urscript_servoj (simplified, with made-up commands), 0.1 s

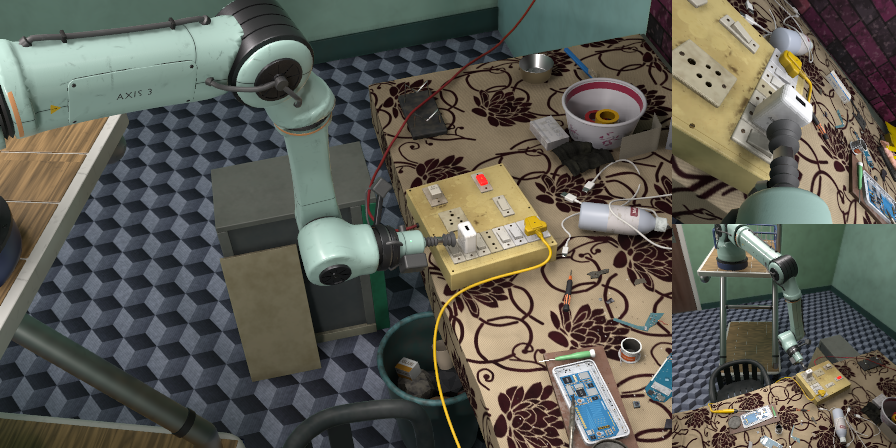R joints -38 97 12 80 14 -76 109, 778 318 70, 88 42 -23, 40 -38 83, 40. Camera 861 -598 1009, -20 69 -69, 98 17 -11
servoj([-0.6704, 1.6889, 0.2084, 1.3880, 0.2437, -1.3262, 1.8963])
rq_move(0)

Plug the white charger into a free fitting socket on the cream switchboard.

servoj([-0.6628, 1.5982, 0.2039, 1.4703, 0.2877, -1.1564, 1.8779])
